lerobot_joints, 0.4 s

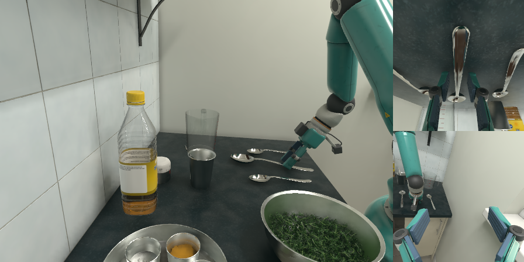R joints 9 2 130 80 66 24, 419 -78 1173, 34 94 -7, 88 -29 37, 96. L joints 7 22 141 -86 49 -25, 345 360 864, 4 50 -87, -100 8 0, 32. Torso joints 524. Camera -408 593 1213, 94 8 -33, 10 -99 3
{"right_j1.pos": 8.7, "right_j2.pos": 1.7, "right_j3.pos": 129.8, "right_j4.pos": 80.4, "right_j5.pos": 65.7, "right_j6.pos": 24.4, "right_grip.pos": 100, "left_j1.pos": 7.4, "left_j2.pos": 21.7, "left_j3.pos": 140.7, "left_j4.pos": -85.5, "left_j5.pos": 49.1, "left_j6.pos": -25.2, "left_grip.pos": 33, "t1.pos": 524.2}

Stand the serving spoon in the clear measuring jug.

{"right_j1.pos": 8.7, "right_j2.pos": 1.7, "right_j3.pos": 129.8, "right_j4.pos": 80.4, "right_j5.pos": 65.7, "right_j6.pos": 24.3, "right_grip.pos": 100, "left_j1.pos": 7.8, "left_j2.pos": 22.3, "left_j3.pos": 140.7, "left_j4.pos": -86.5, "left_j5.pos": 49.0, "left_j6.pos": -24.2, "left_grip.pos": 0, "t1.pos": 524.2}
